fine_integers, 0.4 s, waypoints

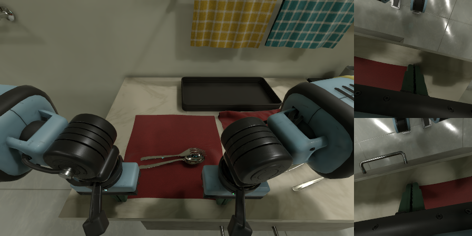R 347 -106 813, 0 0 -100, 1 100 0, 2. L 353 134 813, 0 0 -100, 0 100 0, 2. Base. Head 0 45. Camera 227 0 1203, 71 0 -71, 0 -100 0
34704,-10591,81316,160,31411,-10,186,35306,13356,81332,-17,-31404,-70,174,0,0,0,12,7840

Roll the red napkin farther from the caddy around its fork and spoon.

34742,-10422,81122,154,31444,-14,305,35305,13156,81032,-15,-31411,-67,148,1,-11,0,10,7840
